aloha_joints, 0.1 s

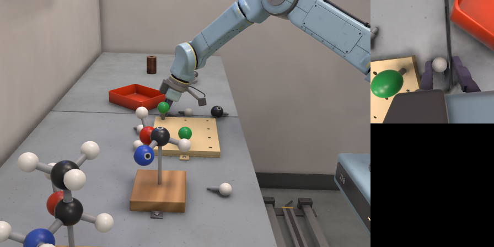R joints 48 60 15 73 -3 36 -60, 622 -398 18, 39 3 -92, 7 -100 0, 37. Torso joints 482. Base. Camera 554 819 475, 0 -93 -37, -100 -1 3
[0.832, 1.054, 0.264, 1.278, -0.055, 0.634, -1.045, 0.51, 0.482, 0.000, 0.000, 0.000]

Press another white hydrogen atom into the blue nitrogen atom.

[0.838, 1.055, 0.271, 1.280, -0.051, 0.629, -1.049, 0.00, 0.482, 0.000, 0.000, 0.000]
